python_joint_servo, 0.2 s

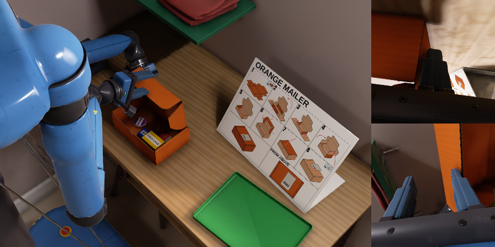R joints -52 -13 121 -51 -66 -35, 446 -4 258, 91 1 -41, -41 0 -91, 53. L joints 2 26 45 44 -85 -112, 534 80 45, -12 -70 -70, 99 -17 0, 0. Torso joints 734. Base. Camera -182 -870 1381, 42 46 -78, 74 -68 0
right.servo_j([-0.908, -0.232, 2.120, -0.896, -1.148, -0.614])
right.gripper.move(0.053)
left.servo_j([0.042, 0.456, 0.789, 0.770, -1.487, -1.949])
left.gripper.move(0.000)
torso.move(0.734)
base.move(0.000, 0.000, 0.000)

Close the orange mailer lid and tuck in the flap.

right.servo_j([-0.863, -0.198, 2.131, -0.724, -1.250, -0.733])
left.servo_j([0.041, 0.458, 0.786, 0.771, -1.485, -1.949])
